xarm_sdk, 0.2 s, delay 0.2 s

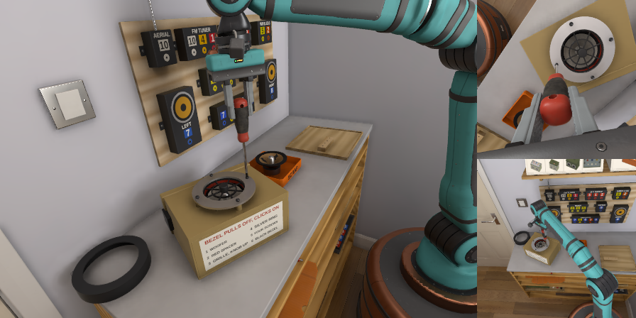R 623 340 1138, 0 0 -100, 72 69 0, 30. Camera 377 824 1301, 43 -78 -46, -90 -43 -10
arm.set_servo_cartesian([623.2, 340.1, 1137.9, -179.9, -0.3, 134.0])
arm.set_gripper_position(233)

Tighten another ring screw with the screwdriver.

arm.set_servo_cartesian([623.9, 340.4, 1150.9, -179.7, -0.3, 154.6])
arm.set_gripper_position(163)
